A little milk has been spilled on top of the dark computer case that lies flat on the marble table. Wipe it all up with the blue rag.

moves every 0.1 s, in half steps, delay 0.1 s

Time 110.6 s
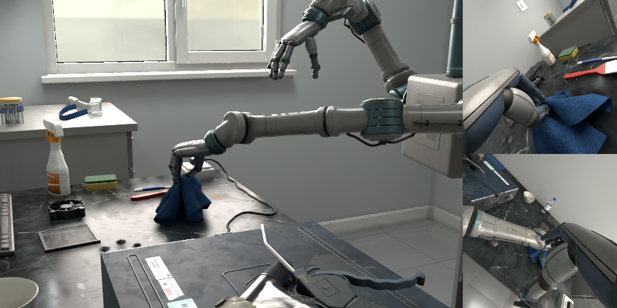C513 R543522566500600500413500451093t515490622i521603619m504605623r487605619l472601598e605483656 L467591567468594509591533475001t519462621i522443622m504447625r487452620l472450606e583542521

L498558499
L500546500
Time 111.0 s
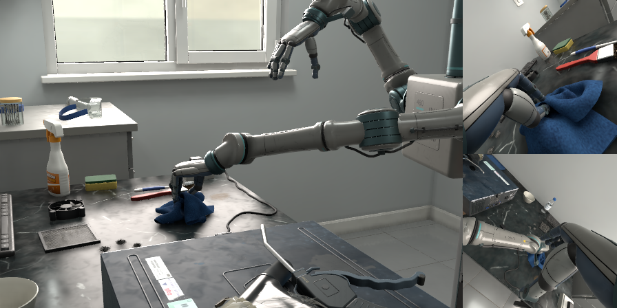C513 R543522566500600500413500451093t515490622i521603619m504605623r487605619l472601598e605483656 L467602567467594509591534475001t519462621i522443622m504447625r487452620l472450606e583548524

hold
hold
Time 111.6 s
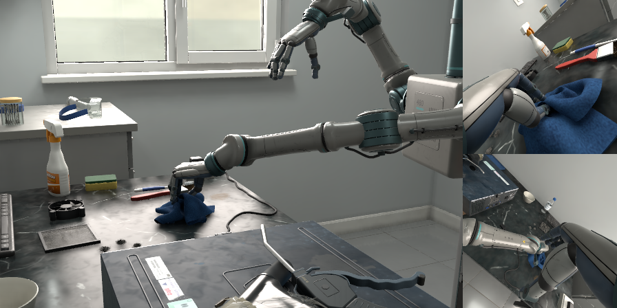C513 R543522566500600500413500451093t515490622i521603619m504605623r487605619l472601598e605483656 L467603567467594509591534475005t518461621i522440622m504442625r487441622l469439608e583549524

Lt498542500i499466498m500473497r501476498
Lt499524499i500483498m500486497r501491498l502488496
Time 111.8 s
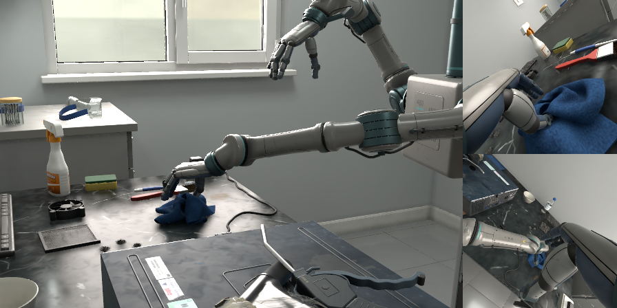C513 R543522566500600500413500451093t515490622i521603619m504605623r487605619l472601598e605483656 L467603567467594509591534475044t516479623i521421624m504418626r486418623l469418607e583549524

Lt501507498i500496499m500494498r501494498l501495498
hold
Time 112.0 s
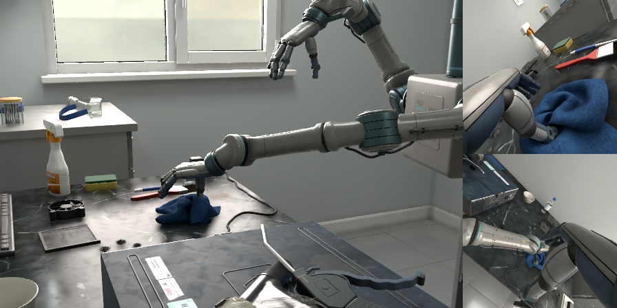C513 R543522566500600500413500451093t515490622i521603619m504605623r487605619l472601598e605483656 L467603567467594509591534475081t515501622i521405621m504406623r487409621l471407603e583549524

hold
Lt499500500
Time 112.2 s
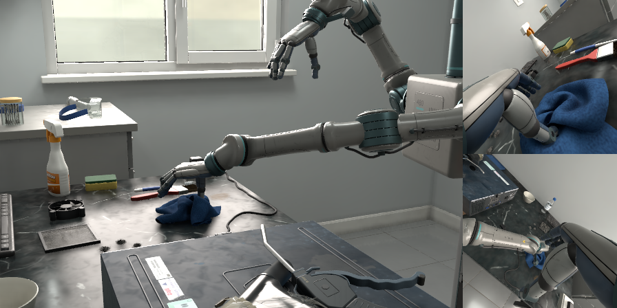C513 R543522566500600500413500451093t515490622i521603619m504605623r487605619l472601598e605483656 L467603567467594509591534475080t516500622i521405622m504405623r488405620l472405602e583549524

Lt499500500
hold
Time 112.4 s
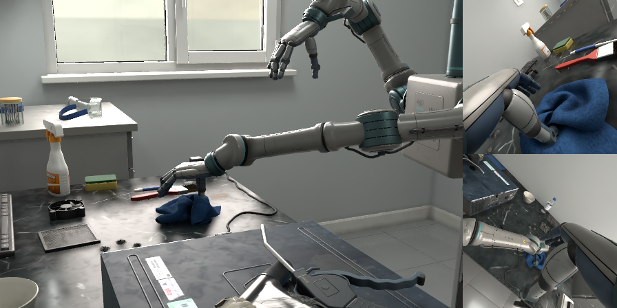C513 R543522566500600500413500451093t515490622i521603619m504605623r487605619l472601598e605483656 L467603567467594509591534475080t516500622i521405622m504405623r488405620l472405602e583549524

hold
L500486500
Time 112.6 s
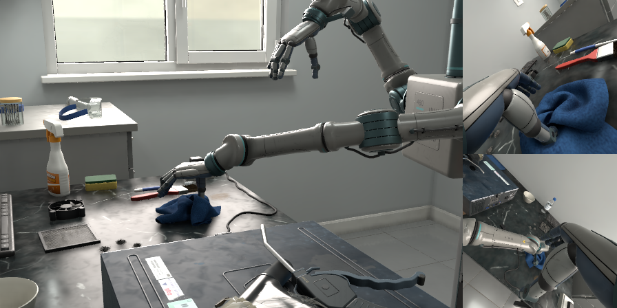C513 R543522566500600500413500451093t515490622i521603619m504605623r487605619l472601598e605483656 L467603567467594509591534475080t515500622i521405622m504405623r488405620l472405602e583549524

L500466500
L500444500
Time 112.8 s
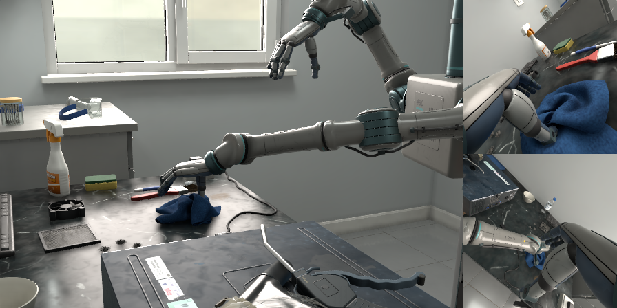C513 R543522566500600500413500451093t515490622i521603619m504605623r487605619l472601598e605483656 L467600567467594509591534475080t515500622i521405622m504405623r488405620l472405602e583548524

L503428499
L510416499e506458471
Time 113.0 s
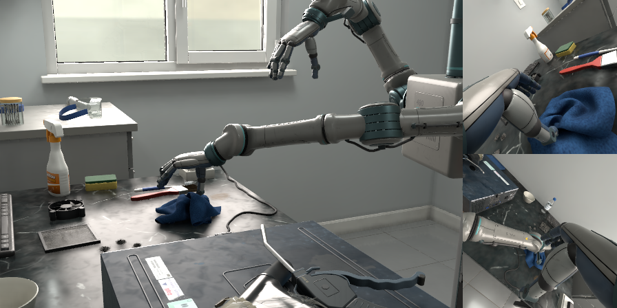C513 R543522566500600500413500451093t515490622i521603619m504605623r487605619l472601598e605483656 L467594567467594509591534475080t515500622i521405622m504405623r488405620l472405602e583545523

L521416496e510454459
L535418493e517446447
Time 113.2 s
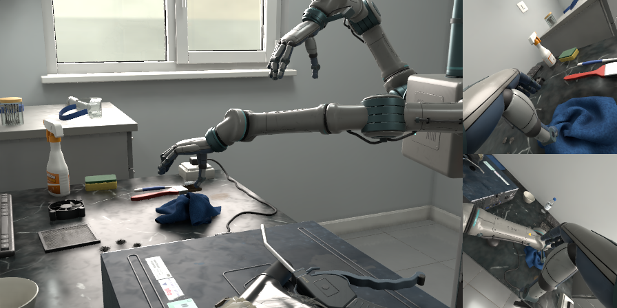C513 R543522566500600500413500451093t515490622i521603619m504605623r487605619l472601598e605483656 L468585567467594509591534476080t515500622i521405622m504405623r488405620l472405602e583540520

L547420491
L554430490
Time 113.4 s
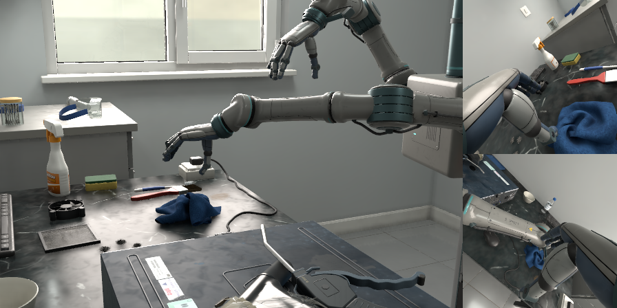C513 R543522566500600500413500451093t515490622i521603619m504605623r487605619l472601598e605483656 L471578566467594509591534476080t515500622i521405622m504405623r488405620l472405602e585534514

L554444490
L535464493
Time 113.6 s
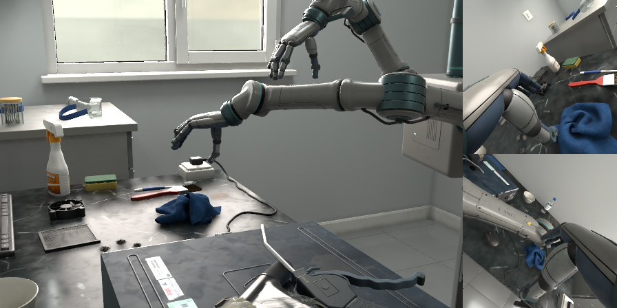C513 R543522566500600500413500451093t515490622i521603619m504605623r487605619l472601598e605483656 L478568565467594509591535476080t515500622i521405622m504405623r488405620l472405602e588528508

L514488496
hold
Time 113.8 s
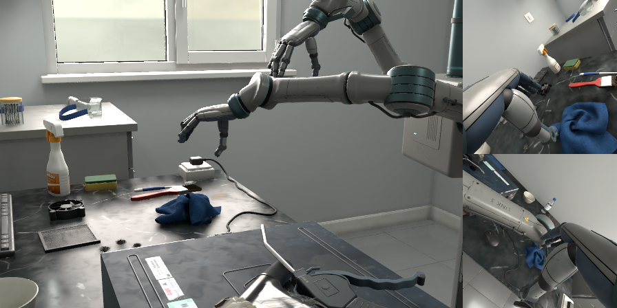C513 R543521566500600500413500451093t515490622i521603619m504605623r487605619l472601598e605483656 L481565564467594509591534476080t515500622i521405622m504405623r488405620l472405602e590524504

hold
L500500500
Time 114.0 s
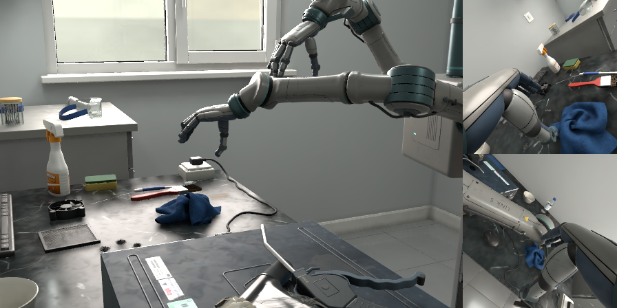C513 R543522566500600500413500451093t515490622i521603619m504605623r487605619l472601598e605483656 L481565564467594509591534476080t515500622i521405622m504405623r488405620l472405602e591524504

hold
Le499510497
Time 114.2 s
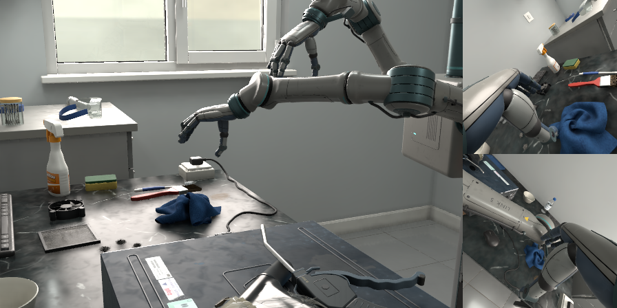C513 R543522566500600500413500451093t515490622i521603619m504605623r487605619l472601598e605483656 L481565564467594509591534476080t515500622i521405622m504405623r488405620l472405602e591524504

Le499528490
Le495544488
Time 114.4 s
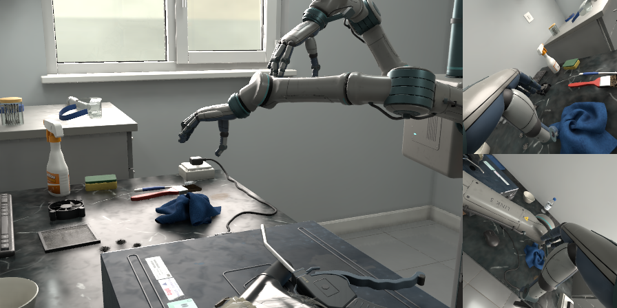C513 R543522566500600500413500451093t515490622i521603619m504605623r487605619l472601598e605483656 L482565564467594509591534476080t515500622i521405622m504405623r488405620l472405602e591525504

L498500499e494556490
L498498499501500503500e491558495
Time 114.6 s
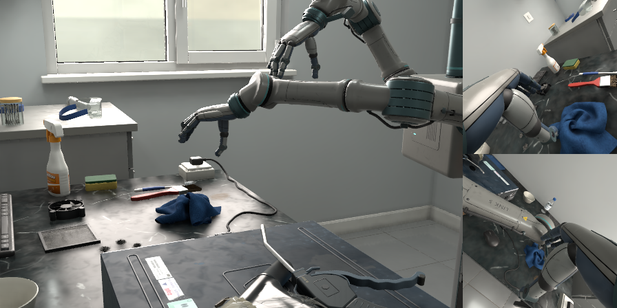C513 R543522566500600500413500451093t515490622i521603619m504605623r487605619l472601598e605483656 L482566564468594509591534475080t515500622i521405622m504405623r488405620l472405602e590529502

L498498499e495556497
Le494558503
